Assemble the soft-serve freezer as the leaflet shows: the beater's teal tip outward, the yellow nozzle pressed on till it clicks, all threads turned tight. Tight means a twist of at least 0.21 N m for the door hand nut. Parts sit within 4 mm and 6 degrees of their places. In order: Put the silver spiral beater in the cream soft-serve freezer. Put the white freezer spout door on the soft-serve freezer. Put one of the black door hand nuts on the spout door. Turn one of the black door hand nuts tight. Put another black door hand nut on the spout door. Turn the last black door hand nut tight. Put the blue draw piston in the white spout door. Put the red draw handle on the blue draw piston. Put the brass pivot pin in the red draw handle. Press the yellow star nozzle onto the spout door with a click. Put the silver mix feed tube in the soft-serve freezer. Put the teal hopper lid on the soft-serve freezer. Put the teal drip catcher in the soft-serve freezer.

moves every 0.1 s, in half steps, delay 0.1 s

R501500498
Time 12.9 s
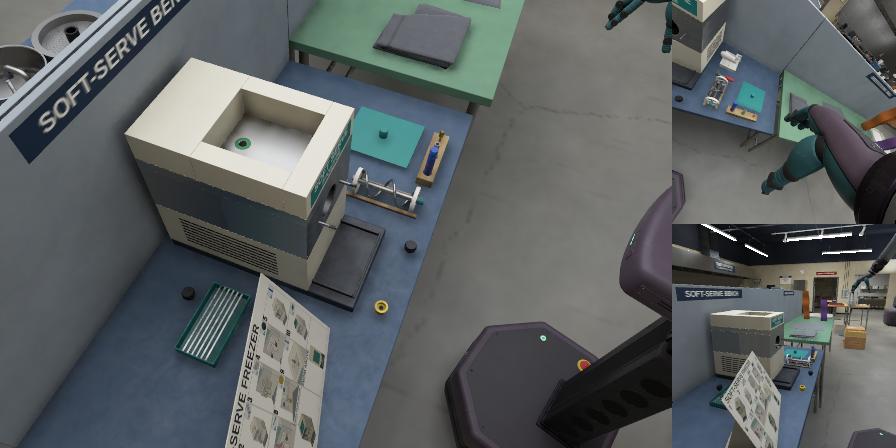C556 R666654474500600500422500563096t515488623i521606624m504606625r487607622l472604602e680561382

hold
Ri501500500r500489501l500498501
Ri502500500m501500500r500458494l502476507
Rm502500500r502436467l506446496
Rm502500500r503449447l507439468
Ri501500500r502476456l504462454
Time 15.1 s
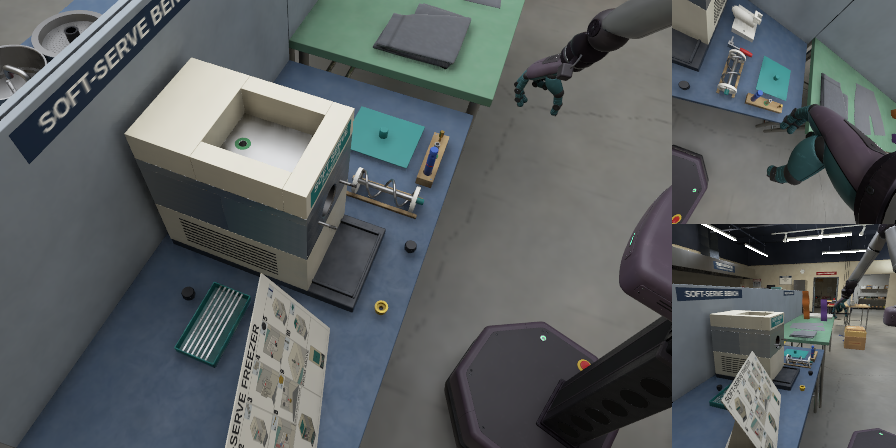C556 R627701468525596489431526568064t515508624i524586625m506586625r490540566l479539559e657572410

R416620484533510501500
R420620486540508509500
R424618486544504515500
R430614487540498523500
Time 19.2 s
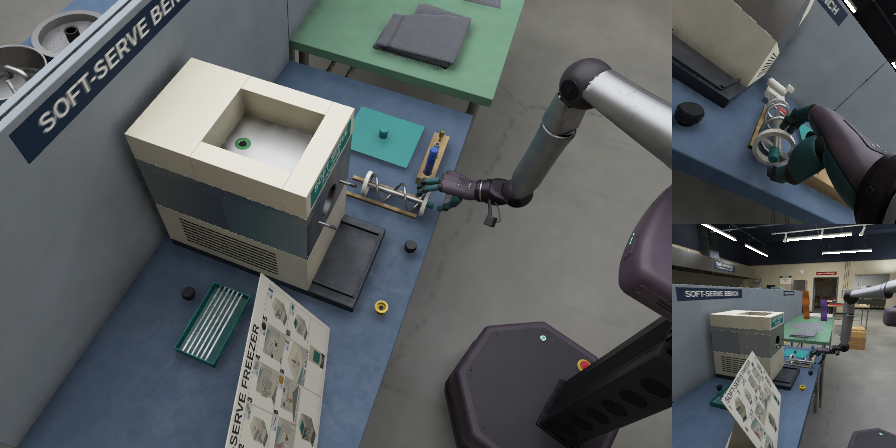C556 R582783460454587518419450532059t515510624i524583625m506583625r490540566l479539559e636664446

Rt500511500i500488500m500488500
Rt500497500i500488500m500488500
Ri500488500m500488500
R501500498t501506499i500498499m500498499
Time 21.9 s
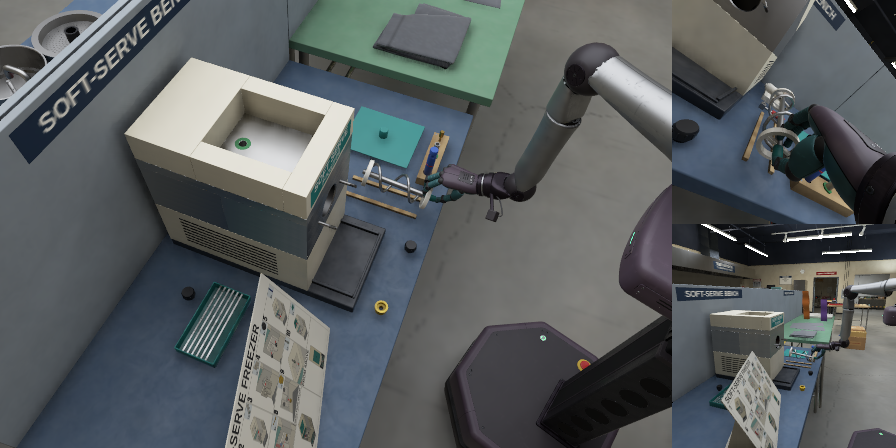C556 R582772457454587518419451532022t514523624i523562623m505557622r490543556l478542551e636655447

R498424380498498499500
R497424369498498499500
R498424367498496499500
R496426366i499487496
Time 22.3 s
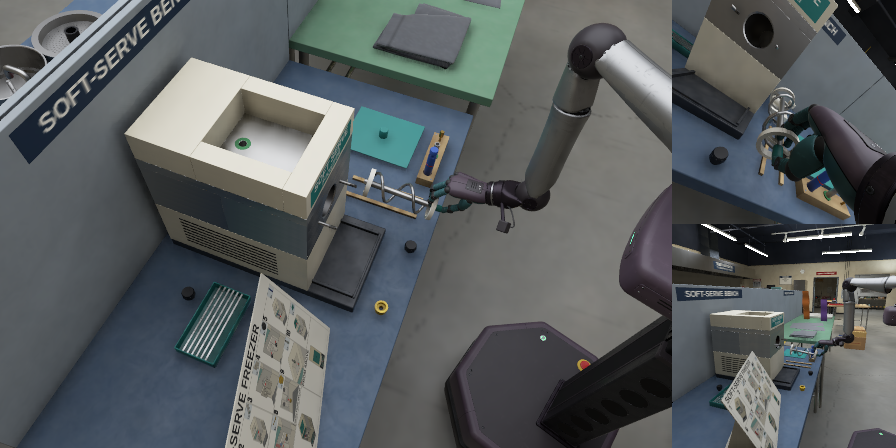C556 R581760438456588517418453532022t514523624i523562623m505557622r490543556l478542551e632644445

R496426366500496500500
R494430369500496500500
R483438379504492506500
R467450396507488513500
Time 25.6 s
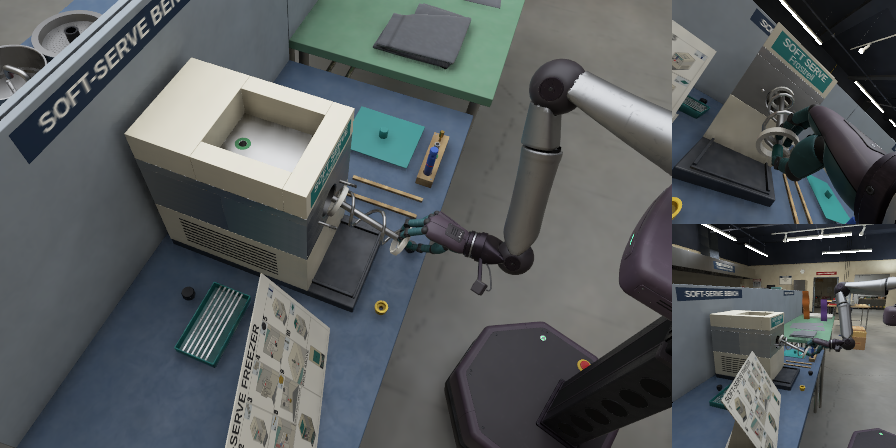C556 R556744403438574527434433533022t514524624i524562624m506558622r490543556l478542551e613652430

R494502504
R496504503
R499508502e503512504
R499510502
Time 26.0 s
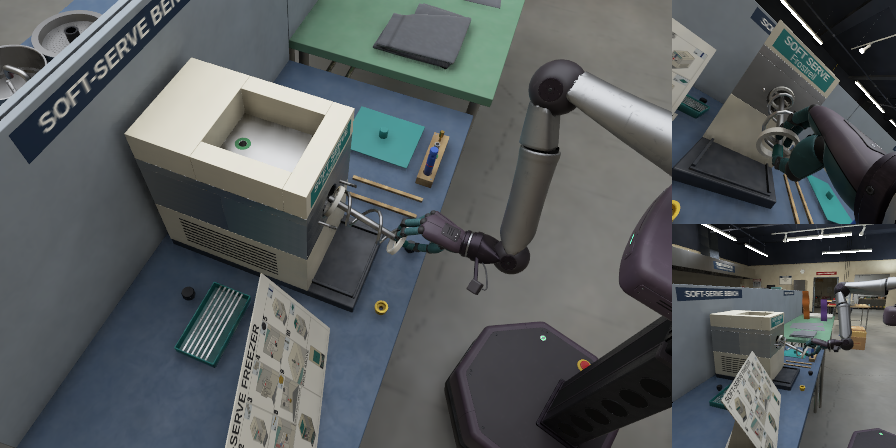C556 R554745403439574527434433533021t513524623i524563624m506558622r490543556l478542551e613652430

R499508502
R496500503
R494494504500500500500
R494488504499500497500
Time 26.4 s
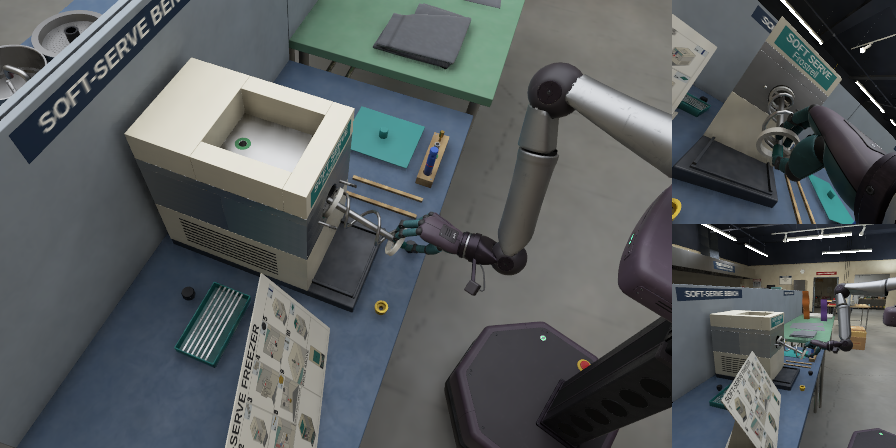C556 R553747404439574527434433533021t513524623i524563624m506558622r490543556l478542551e613654430

R493486505499500497500
R494486504499500497500
R494486504499500497500
R492484503499500497500
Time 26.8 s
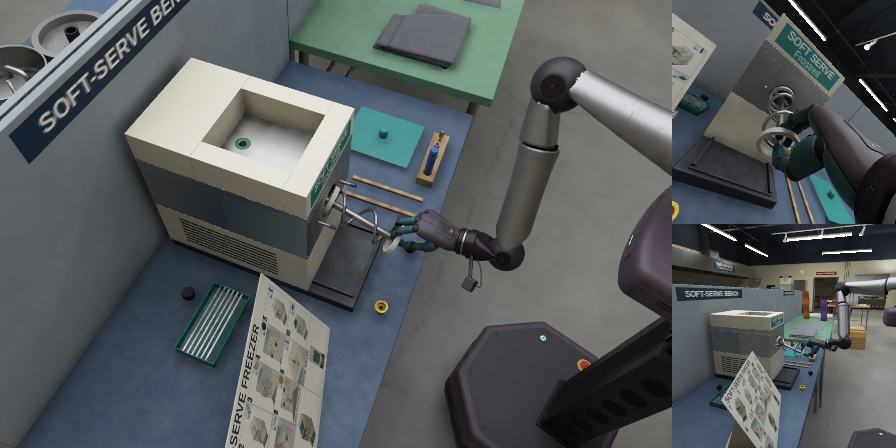C556 R552746405441576527432435534021t513524623i524563624m506558622r490543556l478542551e613651430

R493484505497500496500
R493484505497500496500
R494486504
Rt507536485
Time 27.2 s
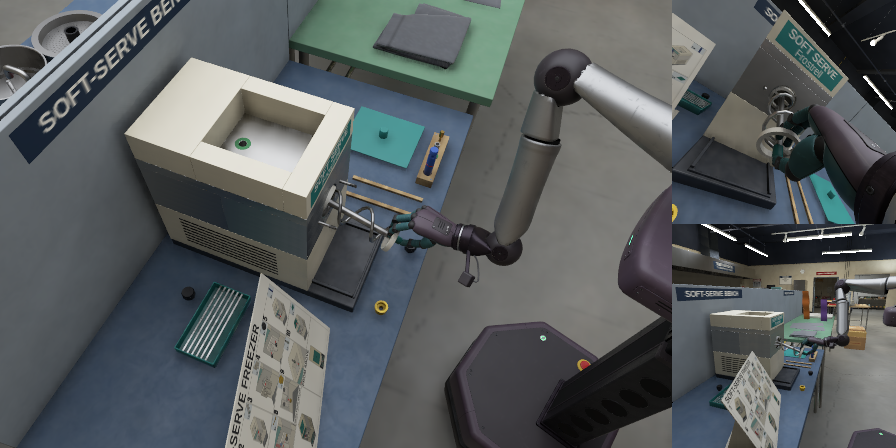C556 R550744405444579525429438535021t513524623i524563624m506558622r490543556l478542551e614647431

hold
hold
hold
R498480504498500495500
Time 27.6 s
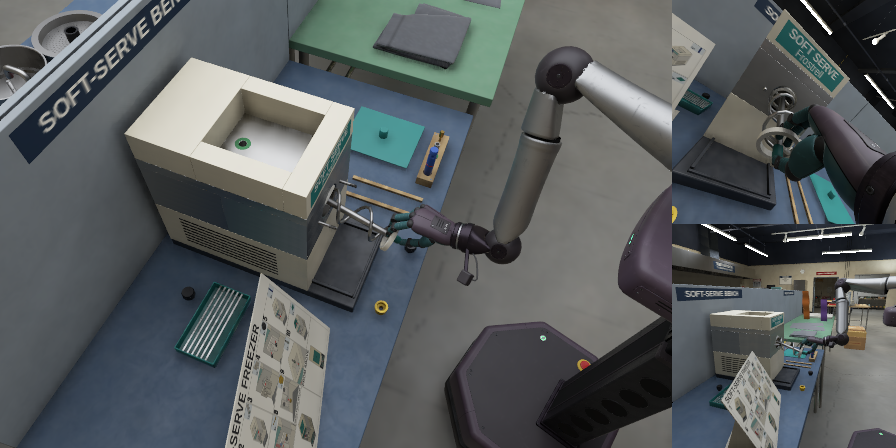C556 R550743405444579525429439535021t514524623i524563624m506558622r490543556l478542551e614646431

R495464506494500486500
R490452506491500478500
R491450504490500475500
R487448504489500477500
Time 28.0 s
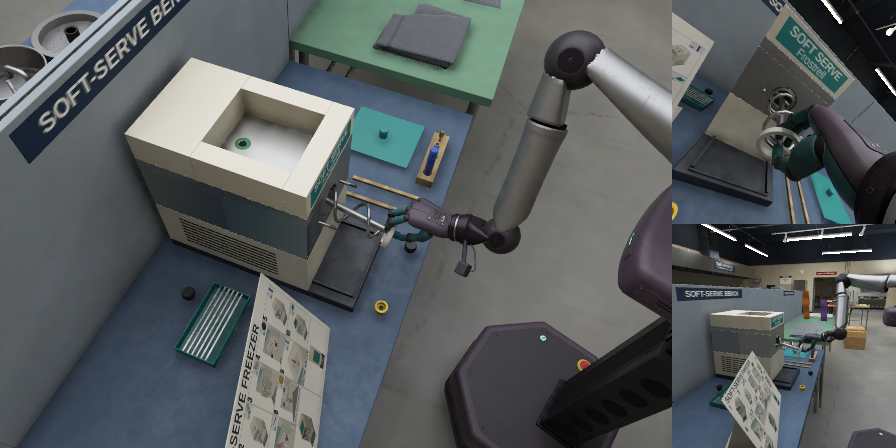C556 R548739406452585522424448538021t514524623i524563624m506558622r490543556l478542551e615638431

R481450506491500478500
R468454515492500480500
R452460520493500483500e509444487
R441470524e502468487
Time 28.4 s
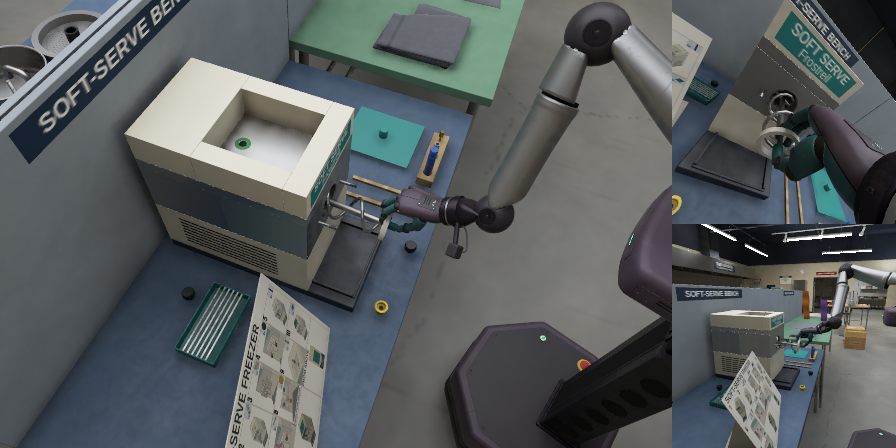C556 R545732407465592517417461540021t514525623i524563624m506558622r490543556l478542551e618624430

R435480526497500496500e493488487
R435488527e488502489
R435492527e485510490
R439496527e483516489
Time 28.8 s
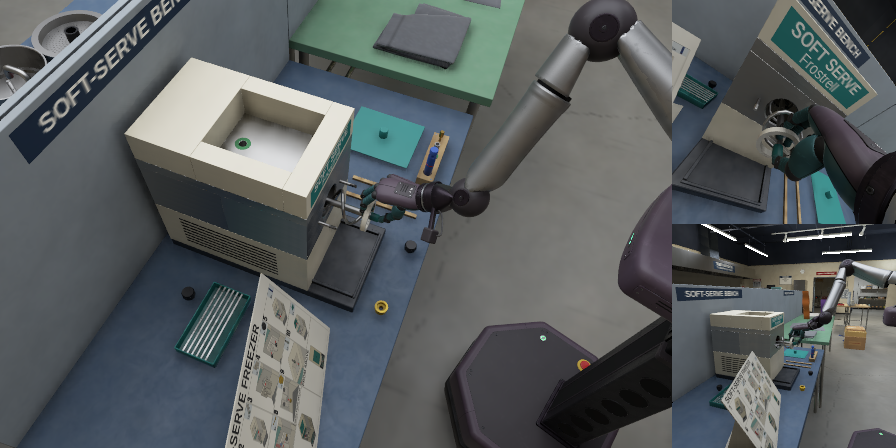C556 R534730412469594515415466541021t514525623i524563624m506558622r490543556l478542551e617620428

R446498522e484520492
R462506517e487522495
R479512510e489524499
R494512504e493520501
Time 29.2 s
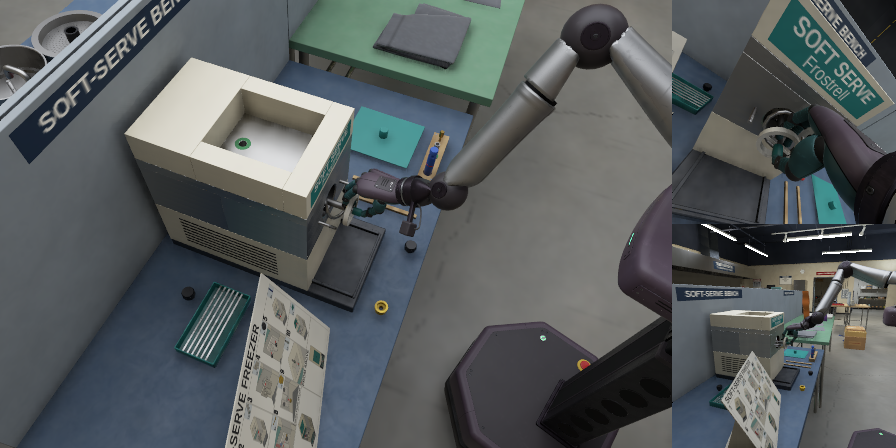C556 R525731415469594515415466541021t514525623i524563624m506558622r490543556l478542551e615622426

Re497512501
hold
hold
hold
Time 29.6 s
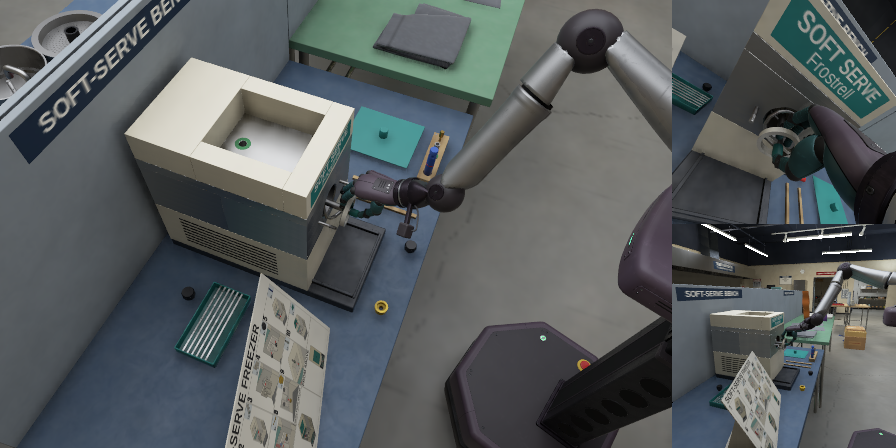C556 R524732415469594515416465541020t514526623i524563624m506558622r490543556l478542551e614624426

hold
R504500502498500499500t503518495i498493498m500495498
Rt500499500i500499500m500499500
Rt500498500i500502500m500502500
Rt500496499i500504500m500504500
Rt501492500i500511500m500513501r500499502l500499501
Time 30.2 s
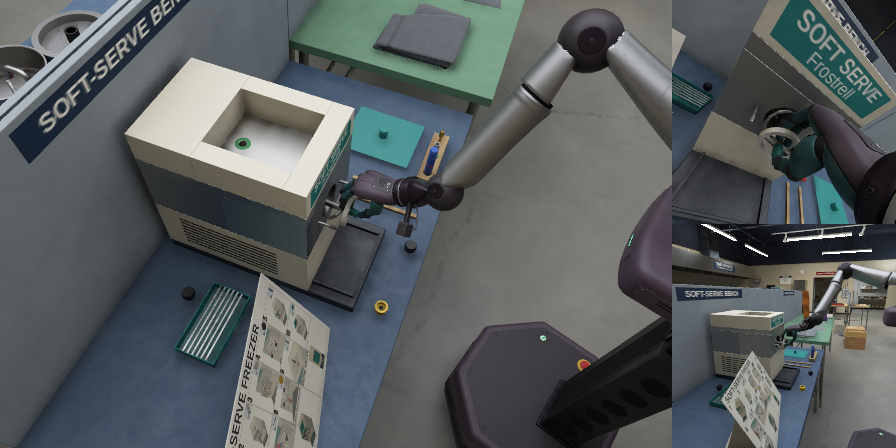C556 R524732415469594514415466541023t514524623i524564624m506559623r490543556l478542551e614624426

Rt501483501i501523501m500525502r500497503l501497503
Rt501487501i500525500r500499505l500499504
Rt500493501i499511500m500513501r500499503l501499503
Ri499499500r499501505l501500506
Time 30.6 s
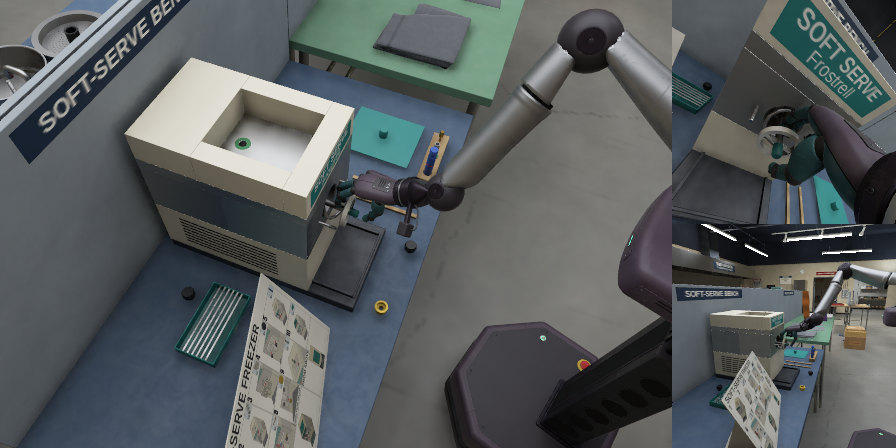C556 R524732416469594515415466541058t515510624i525586625m506581624r490541559l478540553e614624426

Rr500499505
Rr500499505
hold
hold
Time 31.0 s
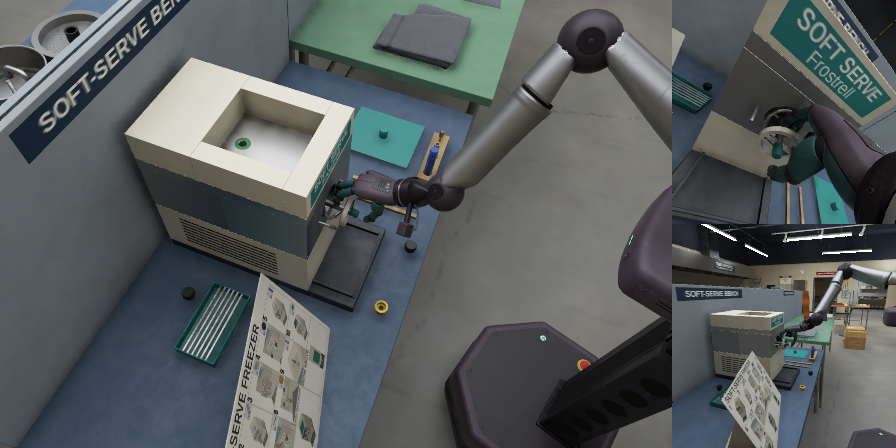C556 R524732415469594515415466541061t515509624i524585625m506585625r490540565l479539559e614624426

Rm501500501
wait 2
R511478496501500503500
R519462494502500505500t500506500i500494500m500494500
R527462491507498513500t500504500i500498500m500498499e520486517
R532476489510496521500t501516499i499492500m499492499r500500498l500500499
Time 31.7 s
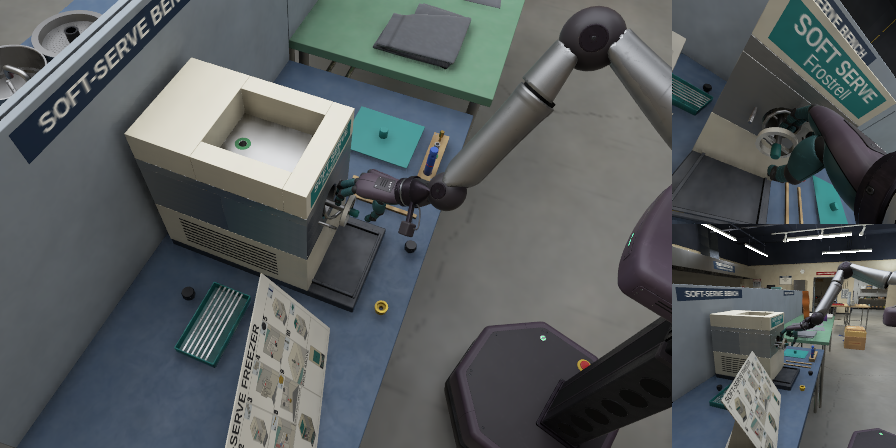C556 R525730415468594515416465541059t515510624i524584625m507584626r490540566l479540559e615622426

R535494489514496530500t500504500i500495500m500495500r499500500l500499500
R536506487517494538500t500503500i500499500m500500501r500500501
R537516485519494543500t500503500i500497500m500497500r500500501
R537522485518492545500t500506499i500497500m500495499r500501498l500501499
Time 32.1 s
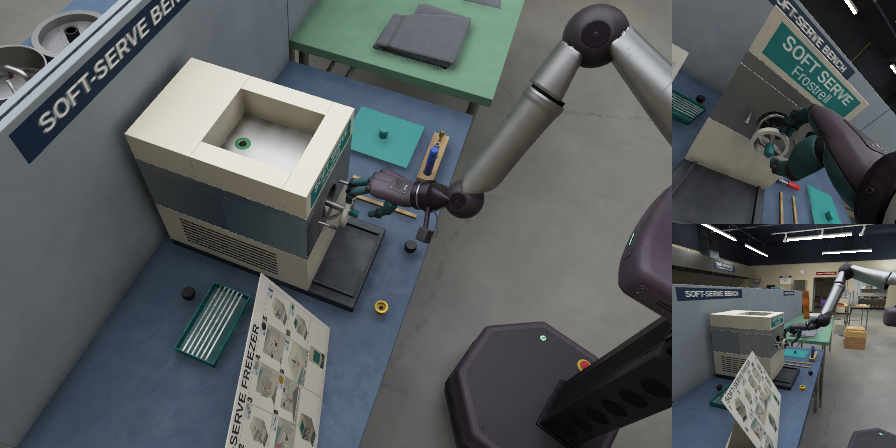C556 R530727414455587521421450536046t515519624i524578625m506580626r490540566l479539559e617626430

R531524487519494546500t500508499i500495500m500494499r500500497l500501498
R528524489519494546500t500508499i500495500m500494499r500500497
R522524491519496546500t501508499i500495499m500494499r500500498l500500498
R517526493519496548500t500501500i500498500m500498500r500500502l500499502
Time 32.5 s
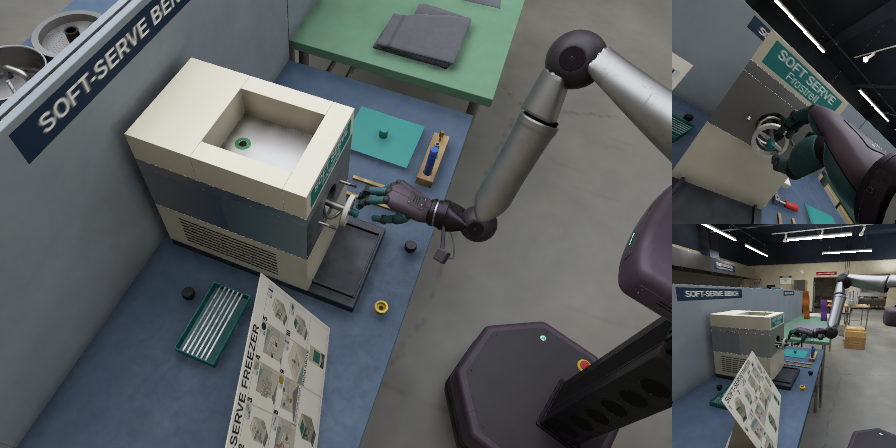C556 R534730412434570528436428527033t515526623i524574625m506574625r490540564l478540558e615640432

R511526496520498548500t500493501r500500502l500500502
R507528499520498548500m500501501
R503528499519498548500r500500501l501500501
R503526499518500545500r500500501
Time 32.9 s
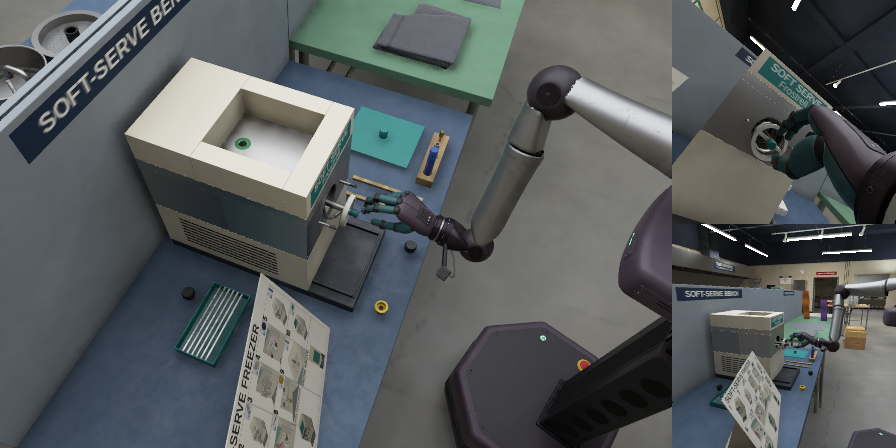C556 R535733412418546533457411517033t515524624i524572625m506572625r490540565l478539559e613657429

R503518499513500531500
hold
hold
hold
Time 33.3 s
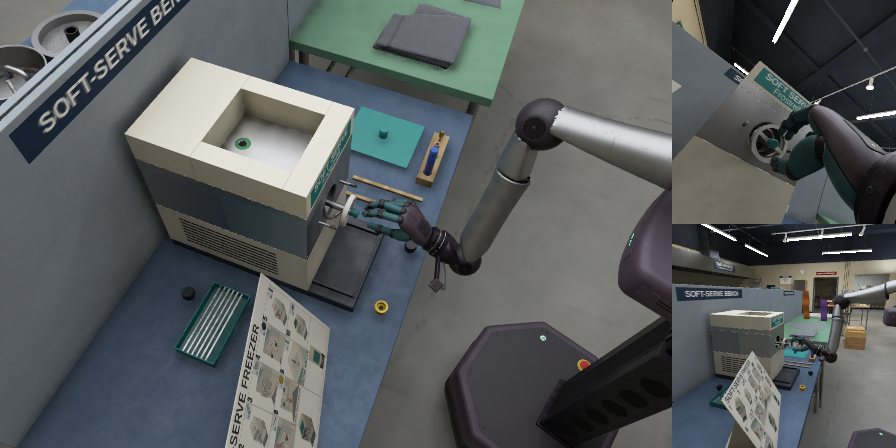C556 R534736412410527536475404510035t515522624i524572625m506572625r490540566l479539560e612670424

hold
R486496506503500508500
R470496511505500516500t500505499i500497499m500497499l500500499
R461498514505500516500t500502500i500497500m500497500l499500500
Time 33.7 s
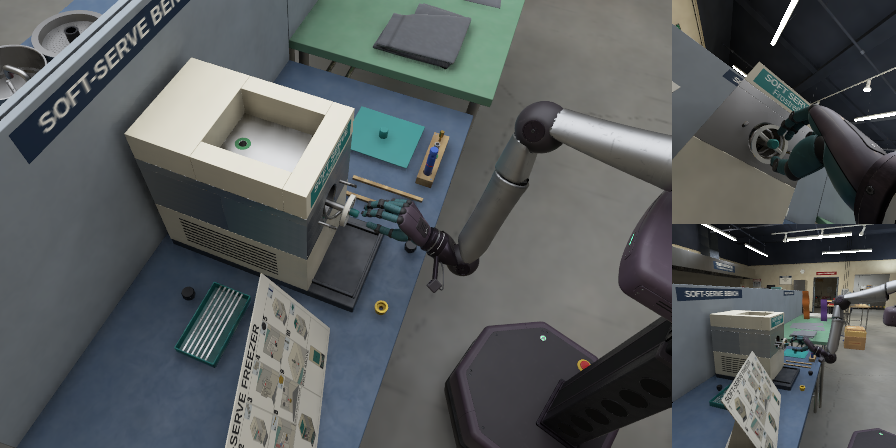C556 R533736412410524536478403509035t515522624i524572625m506572625r490540566l479539560e612671423

R464500513504500511500t500506499m500497499r500500499l500500499
R477500511t500502501i500497501m500496501r500500501l500500501
R487498507t500502500i500496500m500496500l501500500
Rt500502501i500495500m500496501r500500501
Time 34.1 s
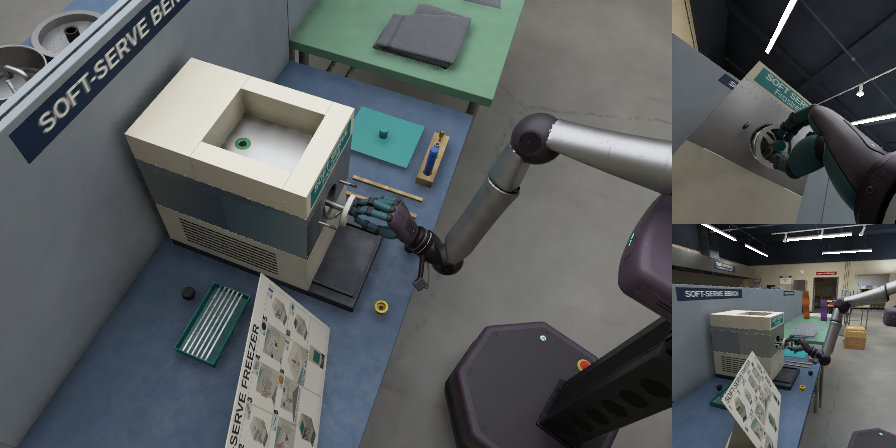C556 R527736414408517536484402507026t515527624i524568626m506568625r490540566l478539559e611676420

Rt500503500i500494500m500495500
Rt499503500i500495500m500495500
Rt499504500i500494500m500494500
Rt500504500i500494500m500494500
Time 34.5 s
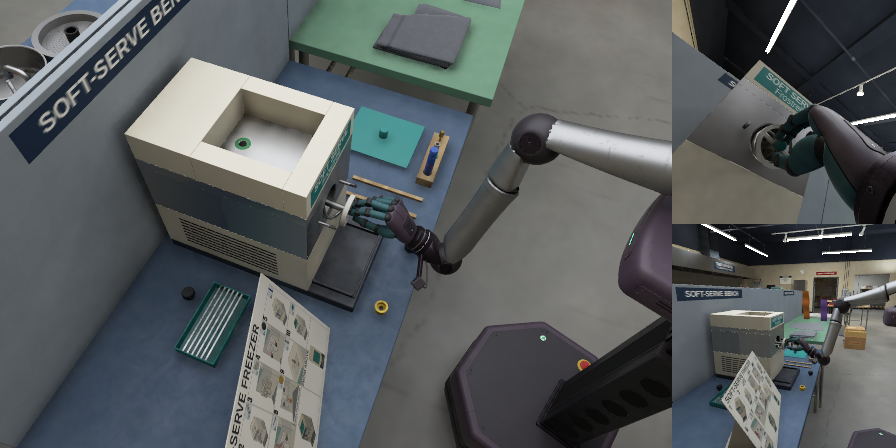C556 R527736414408517536484402507018t515530624i524562626m506562626r490540566l479539559e611676420

Rt500504500i500500499m500500499
Rt500502500i500501499m500501499
Rt501507498i499494498m500494498r500500499l500500499
Rt501514495i498488497m500489496r500500497l500500497
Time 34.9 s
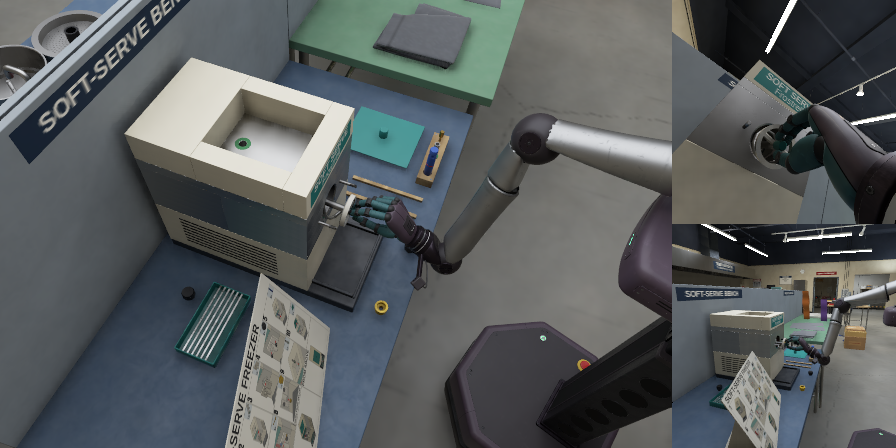C556 R527736415408517536484402507014t515533624i524562625m506562625r490540566l479539559e610676420

Rt502519493i497485496m499486495
Ri498488496r500500497
Rr500500497l501501497
Rt502520492r500500497
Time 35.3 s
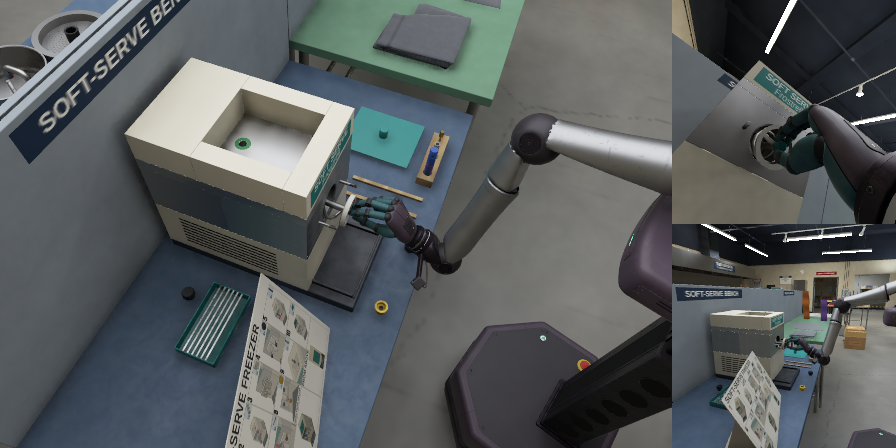C556 R527736415408517536484401506011t515533624i524558625m506559626r490540563l479539557e610676420

Rt502520493m500489495r500500497
R502500501r500500497l500500498
R499496502e503502504
R496492503r500501497l500500498e504498506
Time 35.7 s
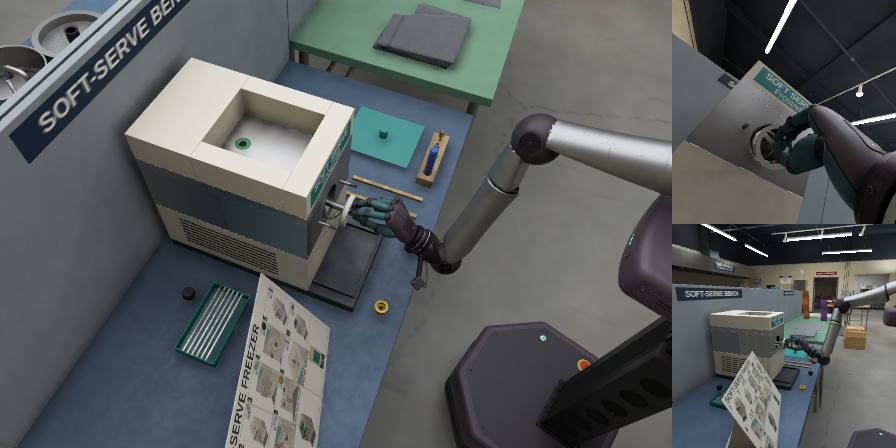C556 R527736415408517536484401506010t515533624i525558625m506559626r490540559l479540553e610676420

R493490505
R492488507
R493488505r499501499l500501499
R493488505
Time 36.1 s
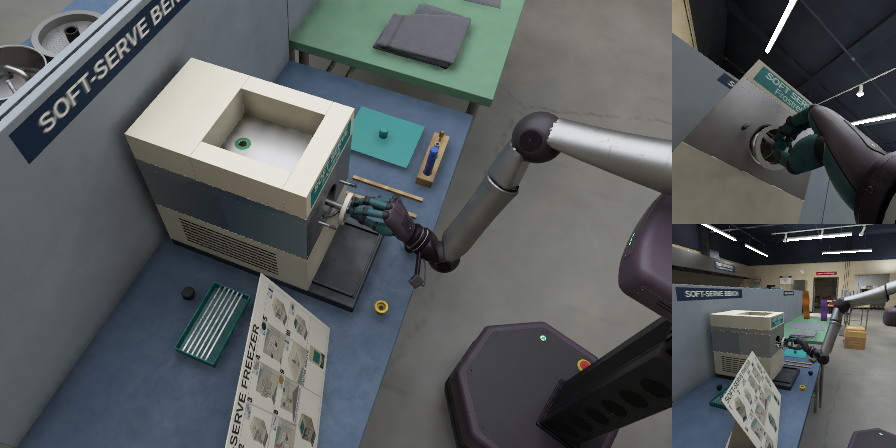C556 R525735415408517536484402506010t515533624i525558625m506559626r490541557l479540552e611675421

R491490504
R490492506m500490495r500502499l500501499
R490496506
R490496506
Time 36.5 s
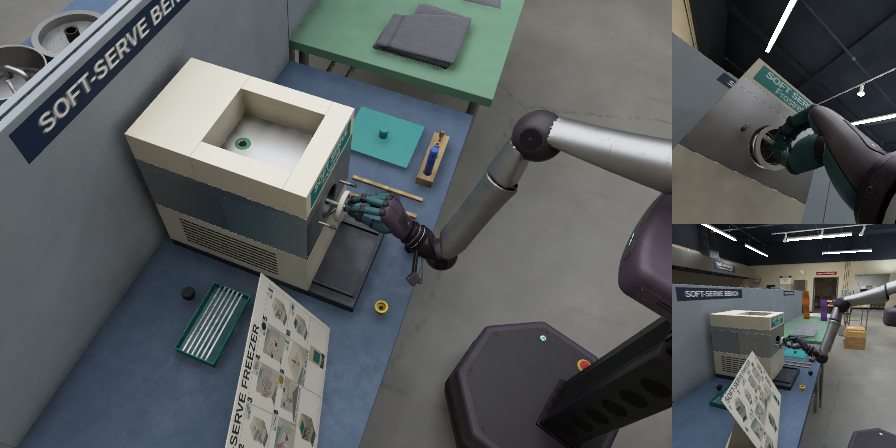C556 R523733416408517536484402507010t515534624i525558625m506558626r490542556l478542551e611674421

R491498504
R491498504
R490498506
R490496506
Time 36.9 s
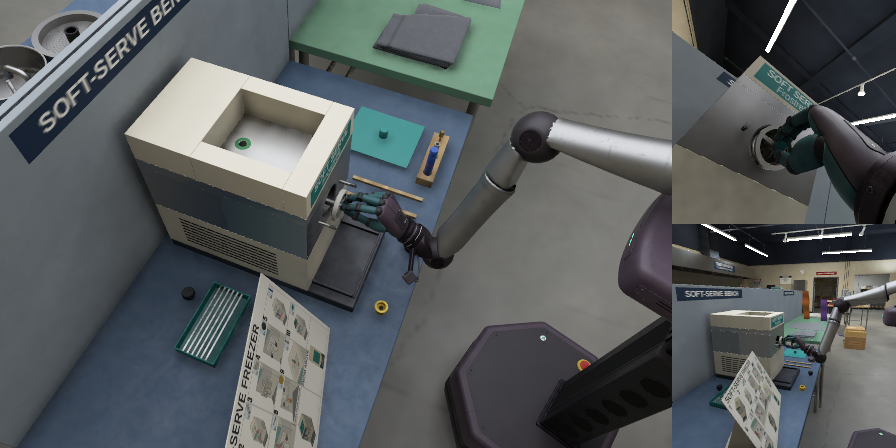C556 R521734417408517536484402507010t515533624i525558625m506558626r490543556l478542550e610675420

R488496505
R489496504
R488498505
R491498504
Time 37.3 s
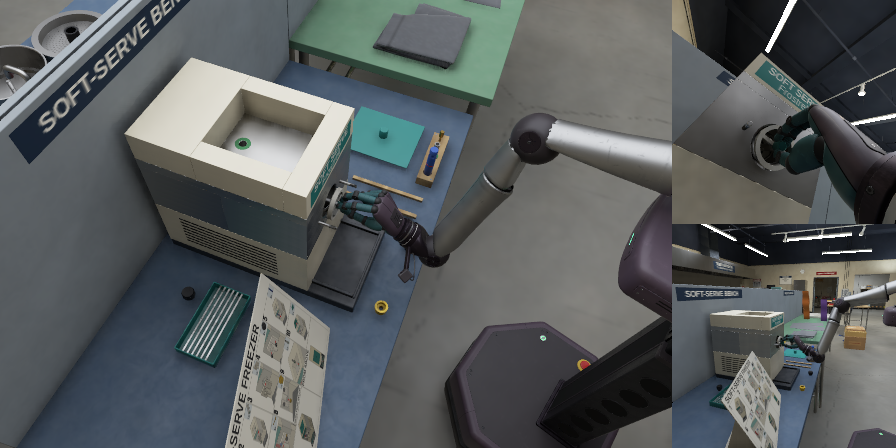C556 R519733418408517536484402507010t515534624i525558625m506558626r490543556l478542550e610675419

R490498506
R490498506
R488498505
R489498504
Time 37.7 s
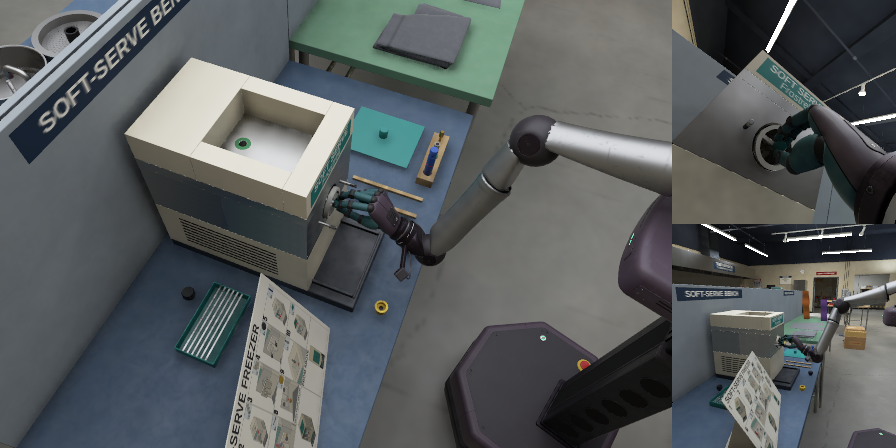C556 R517734419408517536484402507010t515533624i525558625m506558626r490543556l478542550e610676419

R491496504
R488498505
R487500507
R488500505
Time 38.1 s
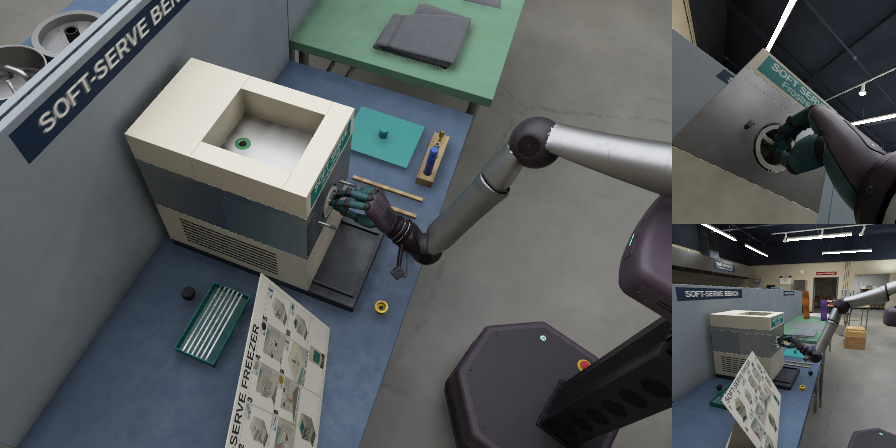C556 R515733419408517536484401507010t515534624i525558625m506559625r490543556l478542550e609676418

R490500506
R491500504
hold
hold
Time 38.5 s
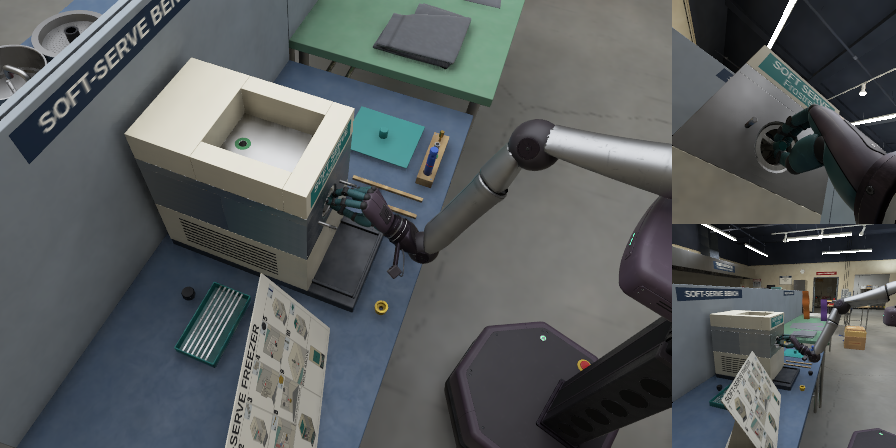C556 R513733420408517536484401506010t515534624i525558625m506559625r490543556l478542550e609677417

hold
R502498501
hold
hold
hold
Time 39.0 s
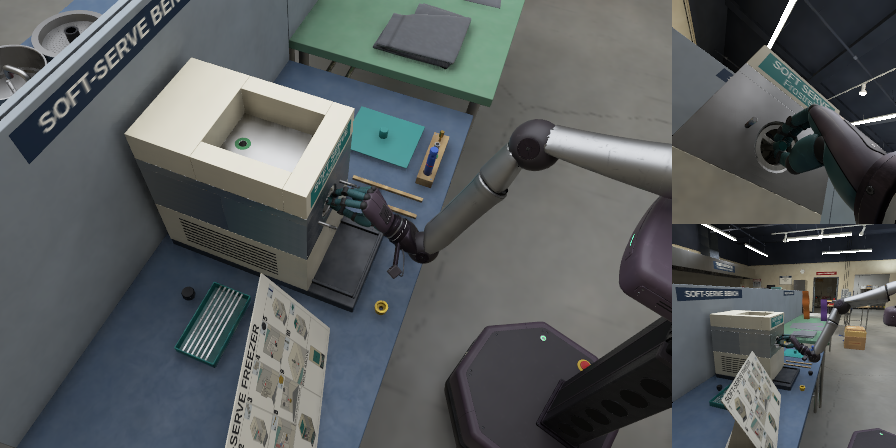C556 R513733420408517536484401507010t515534624i525558625m506559625r490543556l478542550e609677417

R503498499
hold
hold
Rt504520493i496489496
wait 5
R499498502t502511497i499493498m500494498
R499500502500498500500t500501500i500499500m500499500
Rt500498500i500502500m500502500
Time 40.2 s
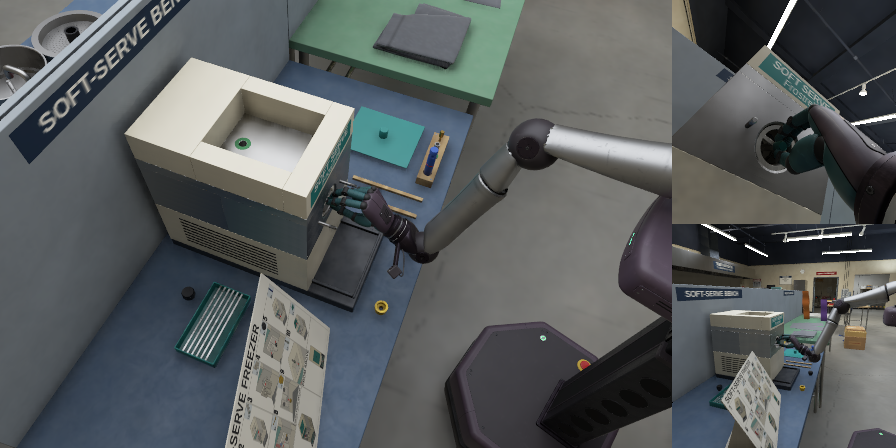C556 R513733420408517536484401506010t514533624i524559626m506559625r490543556l478542550e609676417

Rt500496500i500504500m500504500
Rt501491500i500510500m500510500r500499502l500499501
Rt501489500i500514499m500514499r500498504l500499503
Rt501493500i500510499m500510499r500499503l501498506
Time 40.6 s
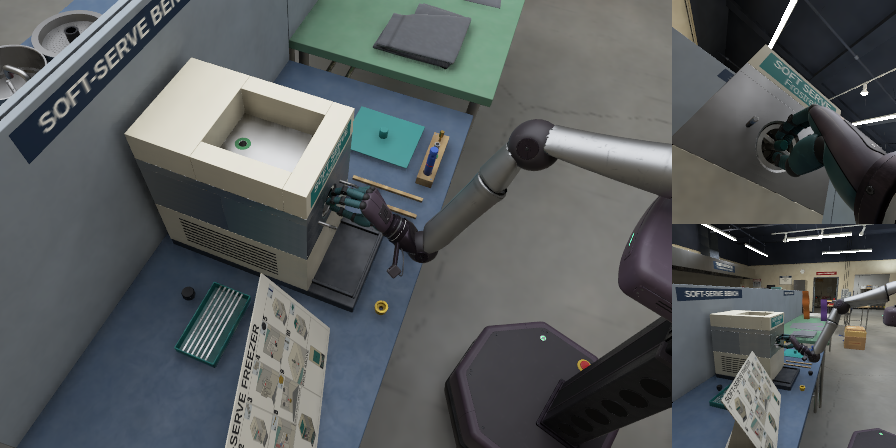C556 R513734420408517536484402506024t515527624i524566626m506566626r490542557l478541551e609677417

R510496498t500497500i500504500m501504500r500499506l500499504
R527492491i500499500
R547490483r500500504l500500502
R561486477m500499500r500500502
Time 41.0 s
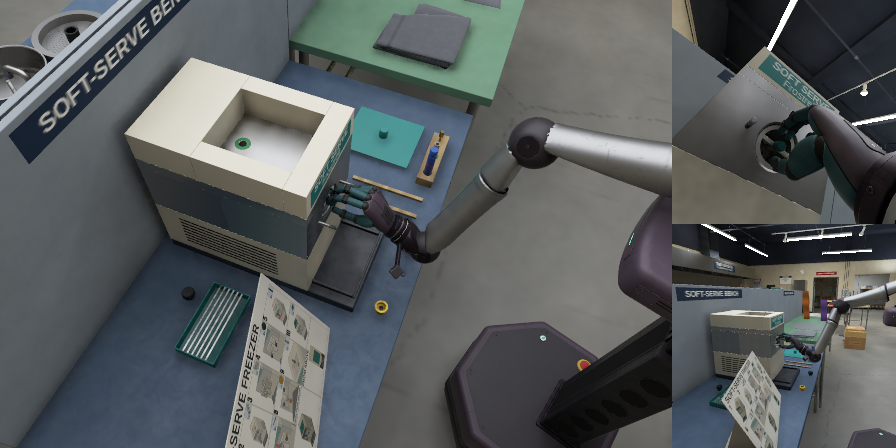C556 R515733419408517535484402506036t515522624i524572625m506573625r490541563l478540556e609676418

R566486475r500500502
R566486475l501500502
R564486476
R546488485r500499501
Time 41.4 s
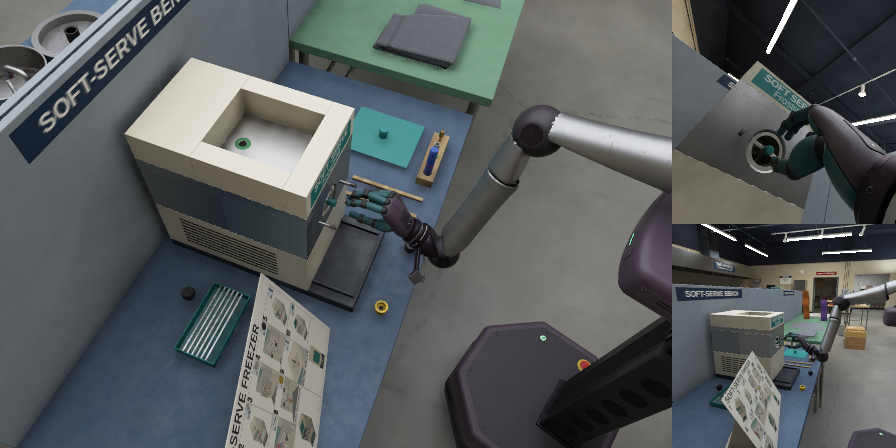C556 R525731415408518536484402506035t515522624i524572625m506572625r490541565l479540558e610672421

R527494491l500499501
hold
hold
hold
